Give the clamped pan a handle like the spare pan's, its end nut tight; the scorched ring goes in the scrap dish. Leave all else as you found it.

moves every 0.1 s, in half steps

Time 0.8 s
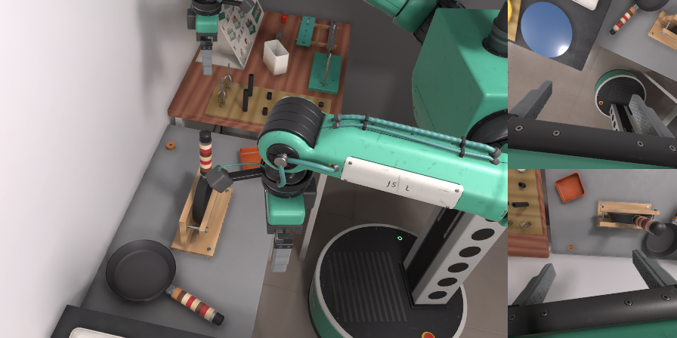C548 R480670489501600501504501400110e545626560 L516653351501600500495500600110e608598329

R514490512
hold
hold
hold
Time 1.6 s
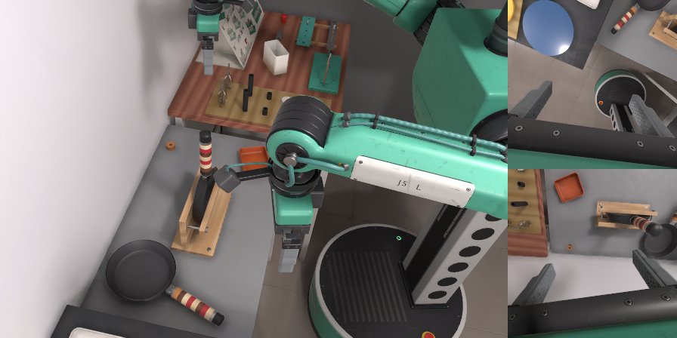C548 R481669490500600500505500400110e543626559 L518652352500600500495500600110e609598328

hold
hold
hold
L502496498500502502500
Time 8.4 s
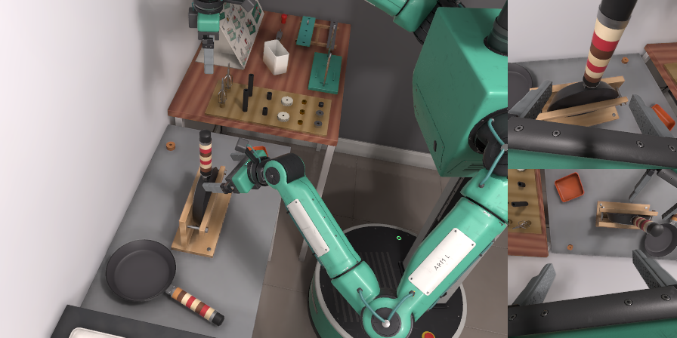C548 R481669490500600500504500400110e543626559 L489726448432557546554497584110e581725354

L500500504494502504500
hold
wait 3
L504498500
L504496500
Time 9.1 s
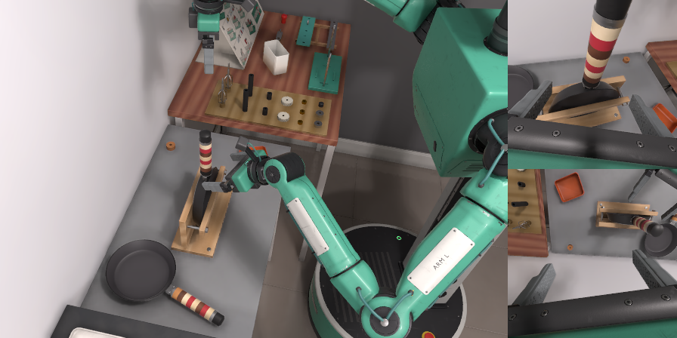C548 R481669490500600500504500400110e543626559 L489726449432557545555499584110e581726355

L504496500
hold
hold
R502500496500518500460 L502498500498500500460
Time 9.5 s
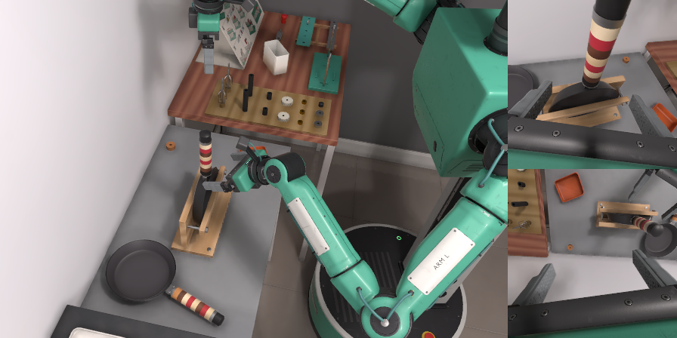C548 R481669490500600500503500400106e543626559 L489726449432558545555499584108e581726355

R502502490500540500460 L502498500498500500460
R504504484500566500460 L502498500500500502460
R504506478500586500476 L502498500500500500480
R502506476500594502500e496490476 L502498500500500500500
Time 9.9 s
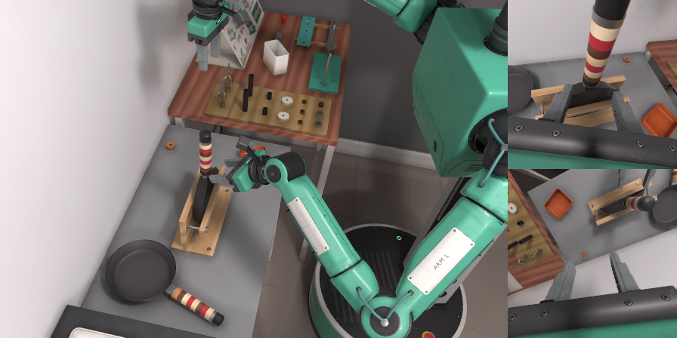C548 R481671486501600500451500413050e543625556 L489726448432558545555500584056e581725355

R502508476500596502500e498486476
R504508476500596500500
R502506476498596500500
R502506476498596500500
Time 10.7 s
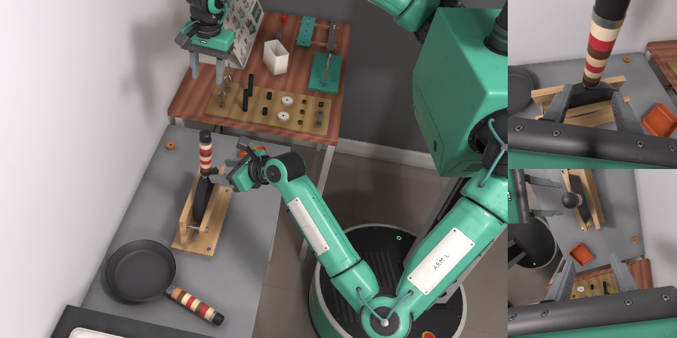C548 R481675475500600500408500540050e542619547 L489726448431557545555500584056e581725355

R504506476500596500500e498490468
R502508478500596500500
R502508478500598500500
R502506478500598500500
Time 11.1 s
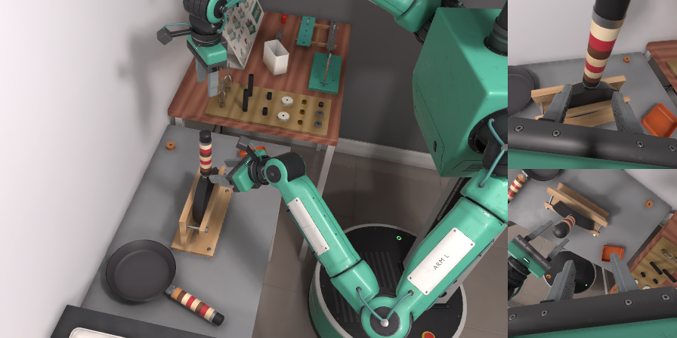C548 R481677471500600500451500587050e543617541 L489726448431557545555500584056e581725355

R502506478500596502500
R502508476500596502500e502488466
R502508478500596500500e502490464
R502506476498598500500e502492464
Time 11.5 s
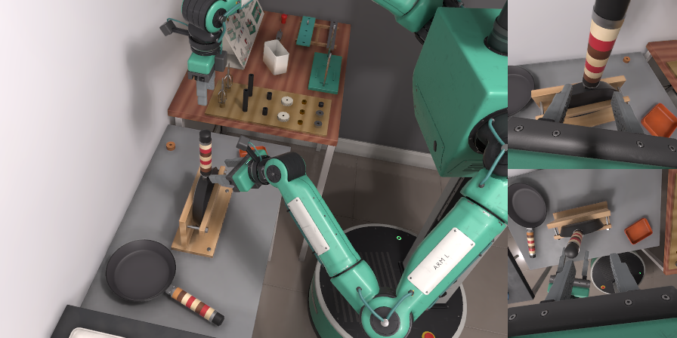C548 R481679465500600500531500595050e543613535 L489726448431557545555500584056e581725355

R504508478500596500500e502492464
R504508478500596500500
R502508478500596500500
R502508478500596500500
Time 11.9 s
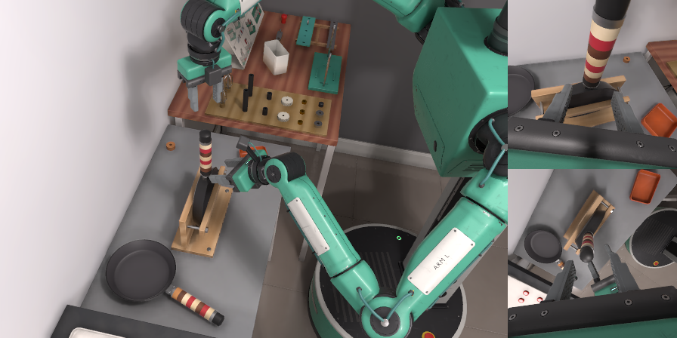C548 R481681460500600500587499550050e544611528 L489726448431557545555500584056e581725355

R502510478500596500500
R502518478500594502500e494514472
R504528480500586502500
R504532488500558500500
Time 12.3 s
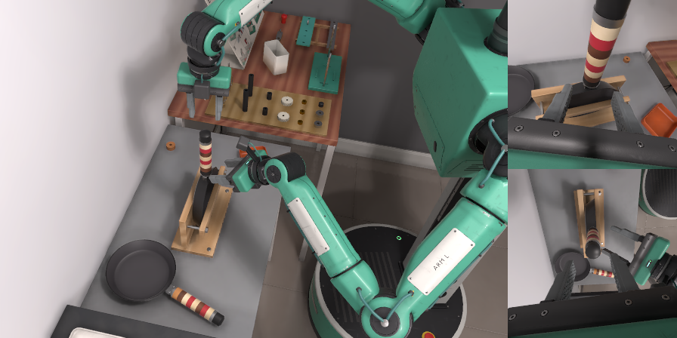C548 R481687455500600501599500486050e544611522 L489726448431557545555500584056e581725355

R502526496498528500500
R502514500
R502504504500502500500
hold
hold
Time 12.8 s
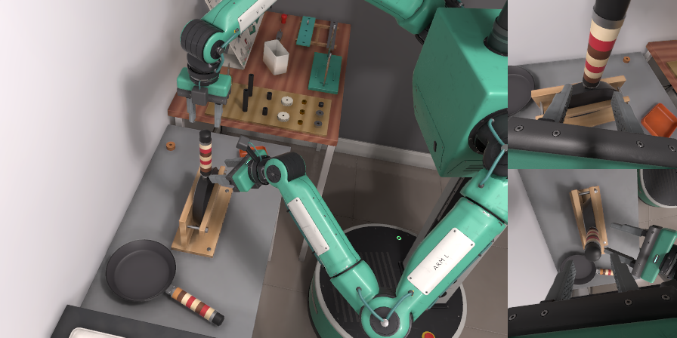C548 R481690454500600500598500479050e544613521 L489726448431557545555500584056e581725355

hold
hold
R504496502
R506496504
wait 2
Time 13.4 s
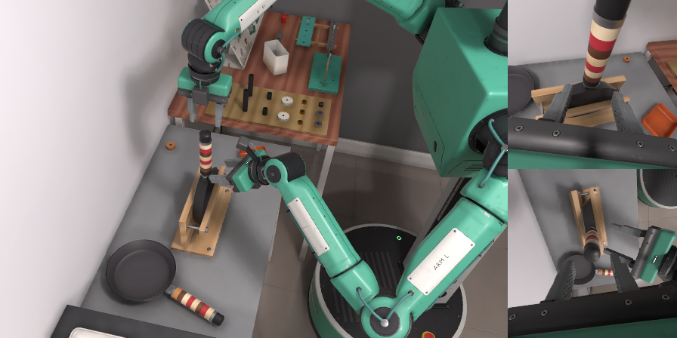C548 R481689455500600500598500479050e544612521 L489726448431557545555500584056e581725355

hold
R502502500500506500494
R502510500500514500500
R500524500500524500500
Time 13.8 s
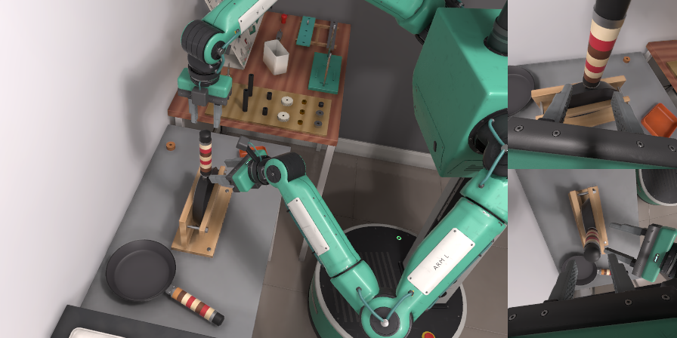C548 R481690454500600500597500474044e544613520 L489726448431557545555500584056e581725355

R500534498500530500500
R502538498498526500500
R502536500498516500500
R502528502500508500500
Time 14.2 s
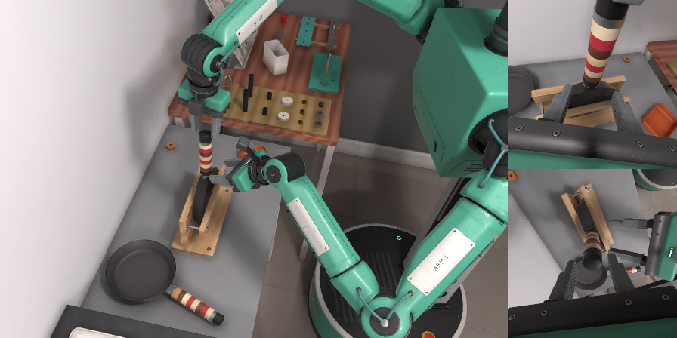C548 R481698454500600500591499458044e542615519 L489726448432557545555500584056e581725355

R502522500500502500460
R504512502500500500460
R504502502500500502469
hold
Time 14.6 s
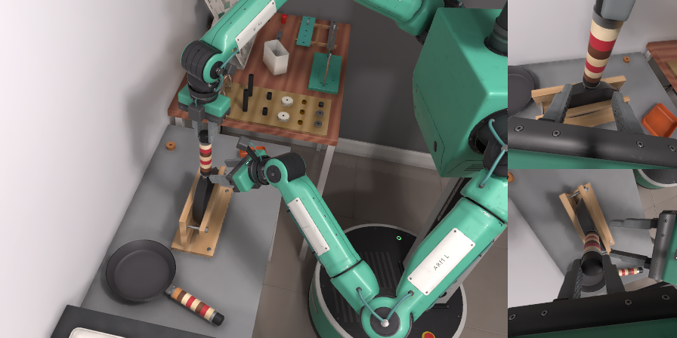C548 R481702454500600500590500456028e542617519 L489726448431557545555500584056e581725355

R502500504500494500500
R502500504500468500500 L496498506
R502500504500438500500 L486500510500502500486e482484502
R502500504500410500500 L478500516e470470498
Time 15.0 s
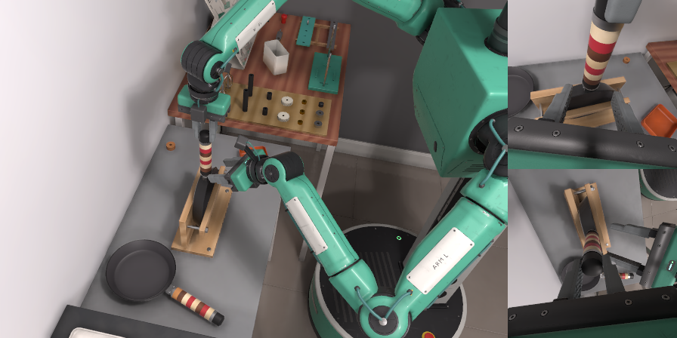C548 R481702454500600500597500478028e541618520 L488726449432557545555500583052e579724355

R502500504500392502500 L472498520e464464500
R502500504500386502500 L470498522e462464504
R502500504500386502500 L472498522e464466506
R502500504500386502500 L478498518e472478510
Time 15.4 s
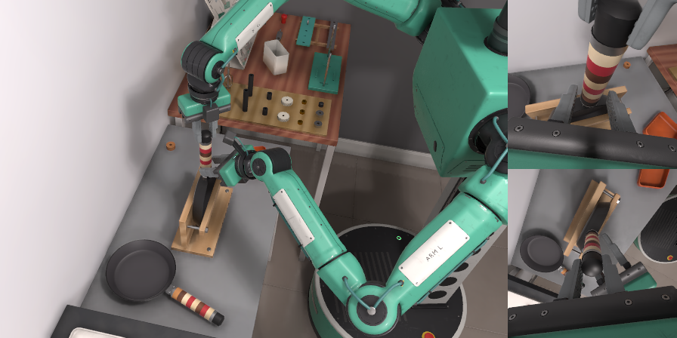C548 R481702454500600500583500556028e539623523 L481726453432557545555500583042e572717355

R502500502500384502500 L484498514
R500500502500384500500 L494498508
R500500502498386500500
R500500502498386500500
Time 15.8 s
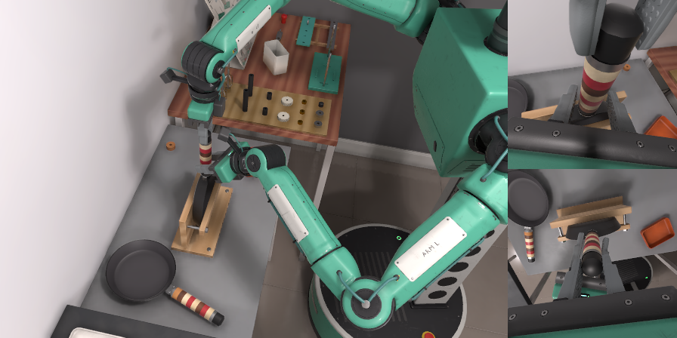C548 R481702454500600500510500599028e537628526 L479726455432557545555500583042e569715357

R500500502498386500500e494520506
R500500502498384500500
R500500502498384502500
R500500502498386500500
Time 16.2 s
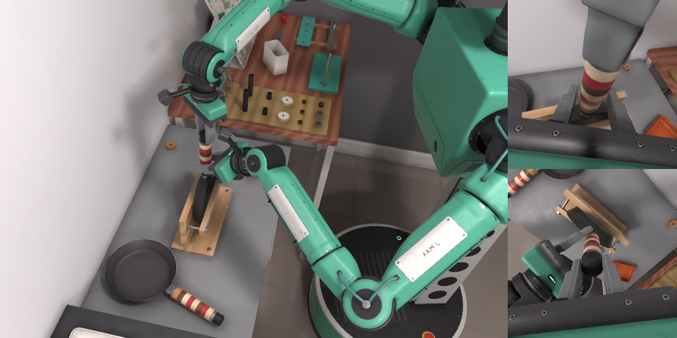C548 R481701454500600500431500572028e536631528 L479726455432557545555500583042e569715357

R500500502500386500500
R502500502500384500500
R502500502500386500500
R502500502500386500500e496516498
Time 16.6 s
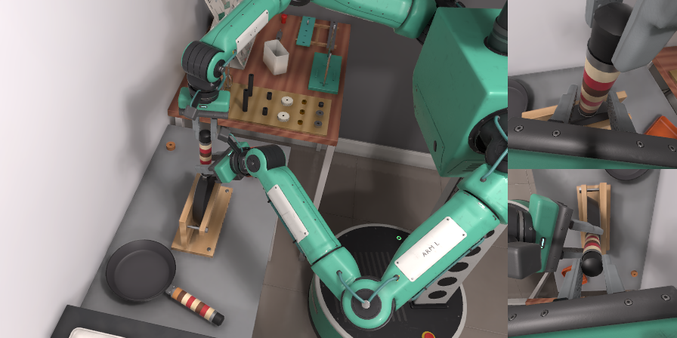C548 R481701454500600500400500496028e535636530 L479726455432557545555500583042e569715357

R502500502500384500500 L502498502
R502500502500384500500
R502500502500384500500
R502500502500384500500
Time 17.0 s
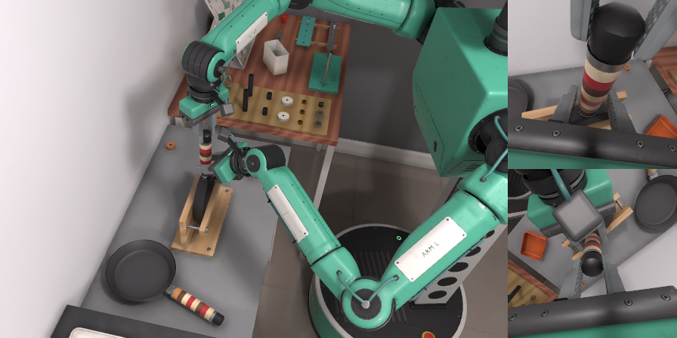C548 R481701454500600500439500421028e534638530 L479726455432557545555500583042e569715357

R502500502500386500500
R502500502500386500500e498512496
R502500502500388500500
R502500502500402500500
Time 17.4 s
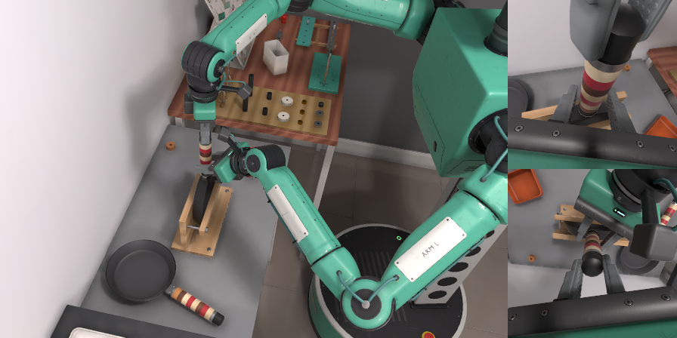C548 R481701454500600500519500402028e534641531 L479726455432557545555500583042e569716357

R502500502500422500510
R502500502500456500500
R502500502500484500500
hold
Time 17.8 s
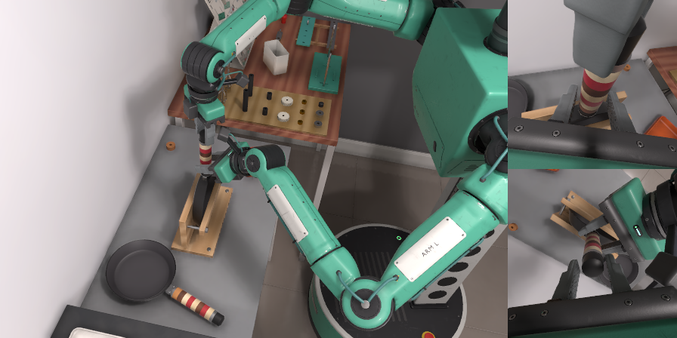C548 R480702454500600500553500415038e534642531 L479726455432557545555500583042e569716357

R504496502500506500500
R504496502500532500500
R502498502500562500500
R502498502500588500500
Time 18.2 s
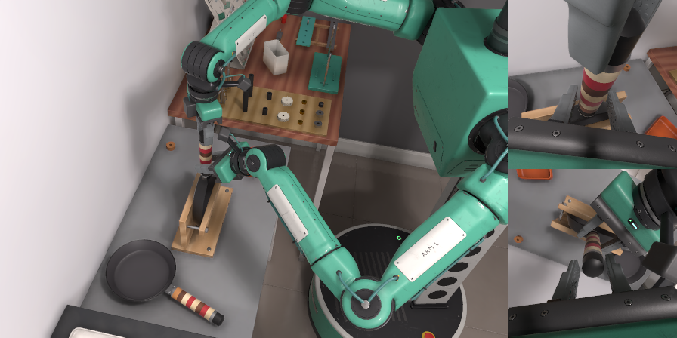C548 R481702454500600500532500405038e534642531 L479726455432557545555500583042e569715357

R502498500500606500500e504488494
R502498500498612502500
R504498502500614502500
R504498502500614500500
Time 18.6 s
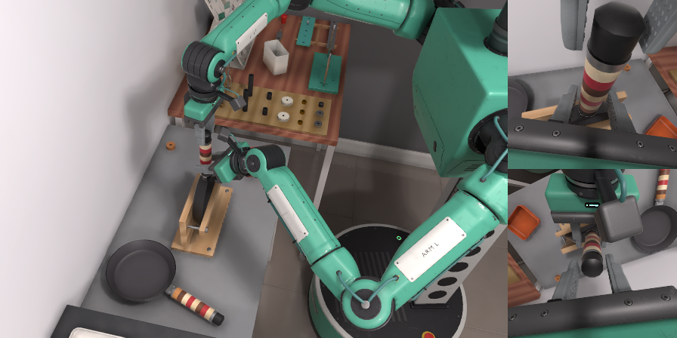C548 R481702454500600500462500408038e534639530 L479726455432557545555500583042e569716357

R502498502500614500500
R502498502498614500500
R502498500498612500500e502490492
R502498502500614500500
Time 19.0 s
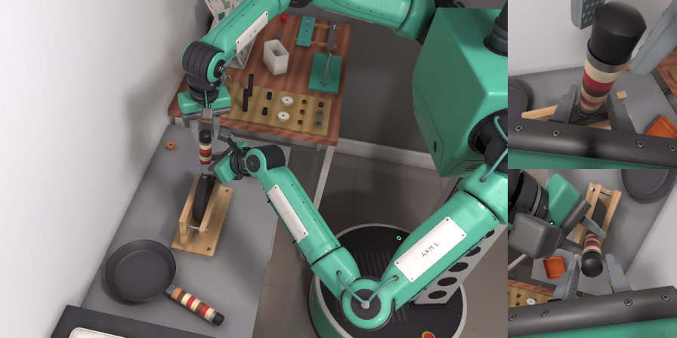C548 R480702454500600500402500480038e535636530 L479726455432557545555500583042e569715357

R504496500500614500500
R504498502500614500500
R502498502500614500500e504486488
R502498502500614500500
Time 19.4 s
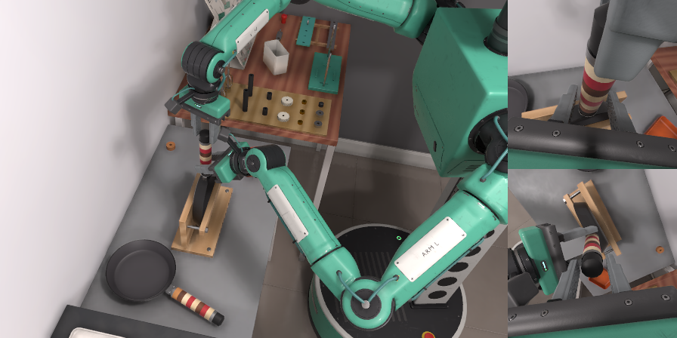C548 R481702454500600500415500553038e536633528 L479726455432557545555500583042e569715357

R502498502500614500500
R504498502498614500500
R502498502500612500500e506484486
R502498502500614500500
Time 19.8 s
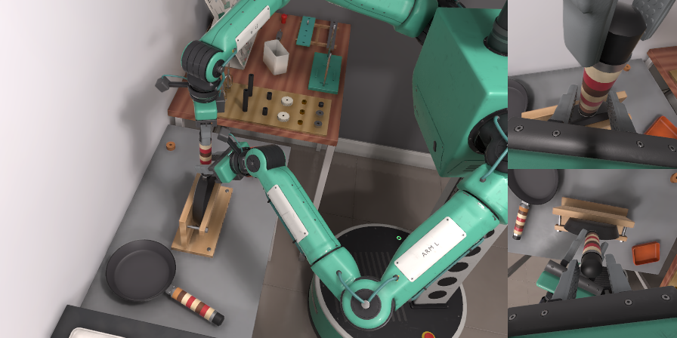C548 R481702454501600500496500600038e537628527 L479726455432557545555500583042e569716357

R502498500500614500500
R504496500500614500500
R504498502500614500500
R502498502500612500500
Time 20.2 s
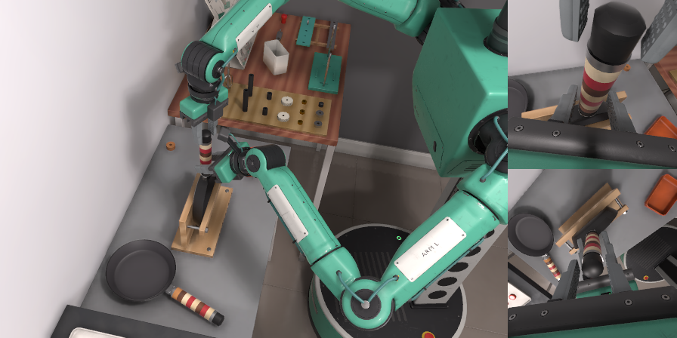C548 R481702454500600500566500575038e539624525 L479726455432557545555500583042e569716357

R502498502500612500500e508482478
R502498500500614500500
R504496500500612500500
R504498502500596500500
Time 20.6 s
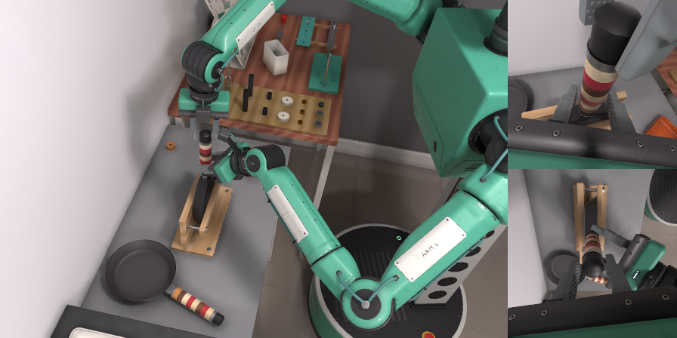C548 R481702454500600500599500489038e541619521 L479726455432557545555500583042e569716357

R502498502500576500463
R502498502500544500500
hold
hold
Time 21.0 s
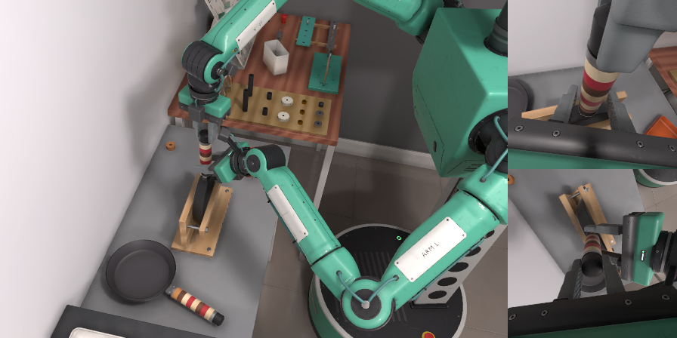C548 R481702454500600500589500454028e542617519 L479726455432557545555500583042e569716357

hold
hold
R502498502500468500500
R502498502500434500500
R502498502500410500500
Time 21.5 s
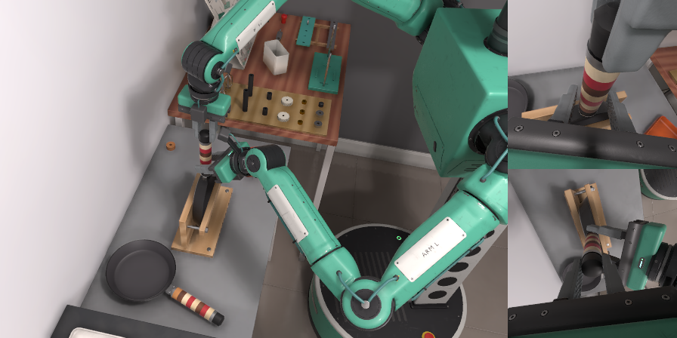C548 R481702454500600500597500477028e541619520 L479726455432557545555500583042e569716357

R502498502500396500500
R502498502500388500500
R502498502500386500500
R502496502500386500500e490524508
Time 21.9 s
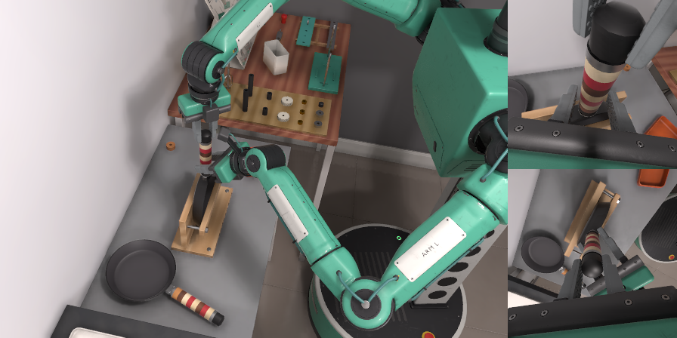C548 R481702454500600500589500546028e539624524 L479726455432557545555500583042e569716357

R502496502500386500500
R502496502500386500500
R502496502500386500500
R502496502500386500500
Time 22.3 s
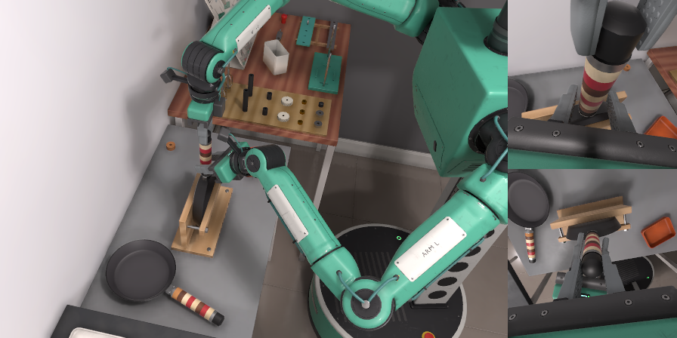C548 R481702454500600500522500598028e537628527 L479726455432557545555500583042e570715357

R502496502500386500500e494522502
R502496502500386500500
R502496502500386500500
R502496502500386500500
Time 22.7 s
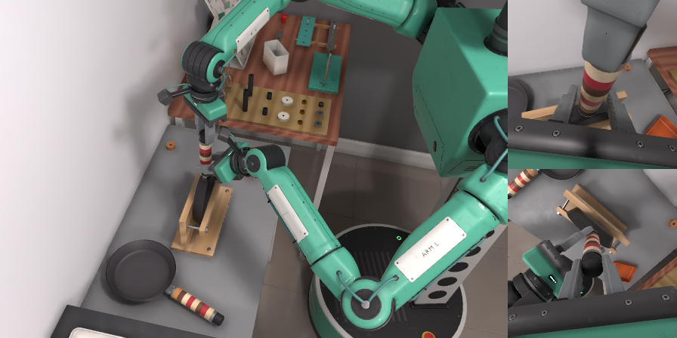C548 R481702454500600500431500573028e536632529 L479726455432557545555500583042e569715357

R502496502500388500500
R502496502500388500500e496516498
R502496502500386500500
R502496502500384500500
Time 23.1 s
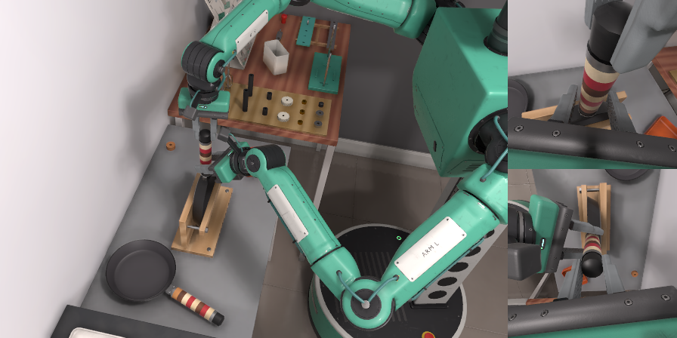C548 R481702454500600500400500495028e535635530 L479726455432557545555500583042e569715357

R502496502500386502500
R502496502500386502500
R502496502500386500500
R502496502500386500500e498512496
